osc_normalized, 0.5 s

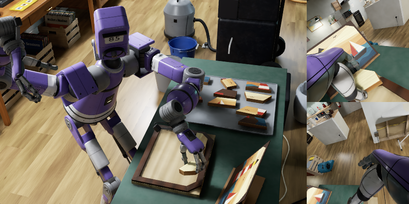R 326 -423 503, 62 53 -57, 40 -85 -35, 96, tips 15 -12 123, 21 106 124, 4 106 125, -13 107 122. L 648 -83 101, 18 -8 -98, -98 0 -18, 49, tips 14 -13 124, 24 -77 125, 6 -77 126, -10 -42 56. Base. Camera 1307 -862 1151, -60 54 -59, 70 72 -4

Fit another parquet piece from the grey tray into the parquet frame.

[0.000, 0.000, 0.000, 0.000, 0.000, 0.000, -1.00, 0.000, 0.000, 0.000, 0.000, 0.000, 0.000, 0.000, 0.000, 0.000, 0.000, 0.000, 0.000, -0.086, -0.019, -0.107, 0.036, 0.209, 0.547, 0.29, 0.000, 0.000, 0.000, 0.000, 0.000, 0.000, 0.000, 0.000, 0.000, 0.000, 0.000, 0.000, 0.000, 0.000, 0.000]
